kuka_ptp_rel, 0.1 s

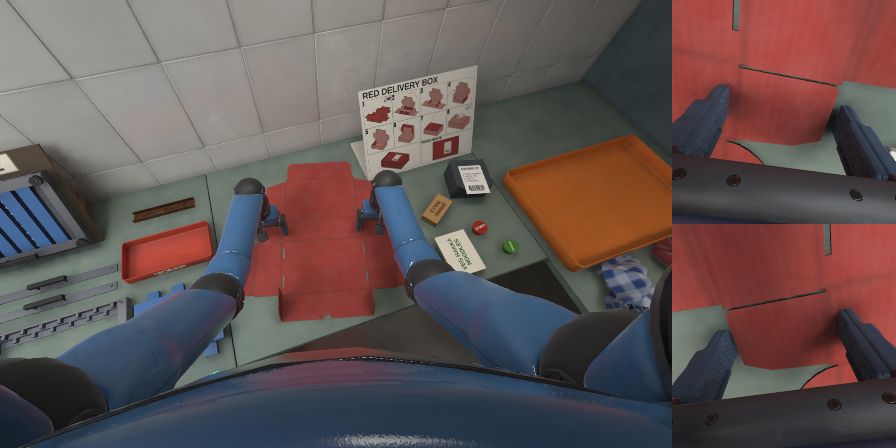R joints -5 24 55 2 -80 5, 568 -168 14, 0 4 -100, 1 100 4, 94. L joints -4 25 55 2 -79 3, 570 173 14, 0 -4 -100, 1 100 -4, 94. Torso joints 780. Base. Head -5 61. Camera 94 -5 889, 49 -4 -87, -8 -100 0

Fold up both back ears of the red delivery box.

R: PTP_REL {A1 -0.29, A2 -0.33, A3 1.20, A4 -0.08, A5 -0.77, A6 0.55}
L: PTP_REL {A1 -0.20, A2 -0.24, A3 0.97, A4 0.00, A5 -0.68, A6 0.24}
